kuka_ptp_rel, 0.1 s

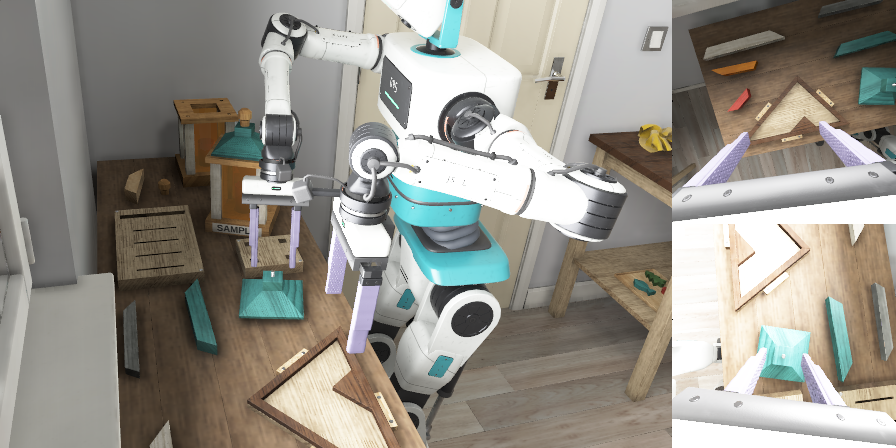R joints 102 -6 -112 84 -76 54 4, 404 155 106, 4 25 -97, 99 -14 0, 64. L joints 49 98 -37 108 98 -97 15, 344 499 235, 6 0 -100, 2 -100 0, 128. Torso joints 379. Base. Camera 553 1229 816, -21 -84 -49, -98 20 8

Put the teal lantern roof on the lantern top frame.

R: PTP_REL {A1 -1.07, A2 -0.37, A3 -0.91, A4 -0.39, A5 -0.85, A6 -0.94, A7 0.19}
